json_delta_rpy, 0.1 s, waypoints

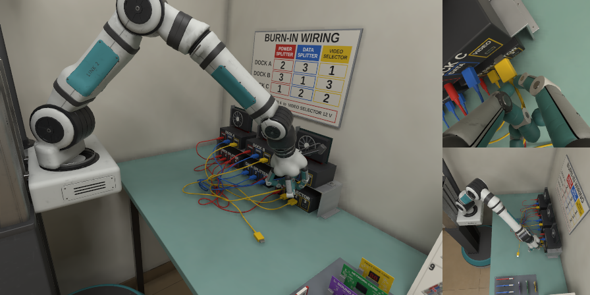R 632 -331 916, 49 0 -87, -87 0 -49, 39, tips 0 28 99, 9 -5 148, 16 22 108, -16 22 108, -8 -5 148. Base. Camera 16 -758 1305, 56 75 -36, 81 -58 6

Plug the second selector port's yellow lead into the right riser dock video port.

{"arm": {"position": {"x": 1.2, "y": 1.4, "z": 2.0}, "rotation": {"roll": 0.1, "pitch": 0.1, "yaw": 0.1}, "grip": 0.24, "thumb": {"thumb_x": 0.0, "thumb_y": -0.5, "thumb_z": 0.3}, "index": {"index_x": -21.1, "index_y": 2.4, "index_z": -13.4}, "middle": {"middle_x": -0.1, "middle_y": 0.0, "middle_z": 0.0}, "ring": {"ring_x": -0.3, "ring_y": -0.4, "ring_z": 0.1}, "little": {"little_x": 19.6, "little_y": 1.5, "little_z": -12.2}}, "base": {"forward": 0.0, "left": 0.8, "turn_left": 0.0}}
